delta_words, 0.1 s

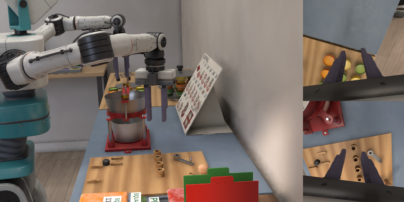R -1 424 1378, -1 100 0, 96 1 -28, 40. L -160 393 1993, 1 100 0, -89 1 -45, 40. Base. Camera 571, -1 26 97, 100 4 0

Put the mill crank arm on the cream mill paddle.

R right 34 down 44 near 23 ccw 21 tipright 1 L right 0 B500500500
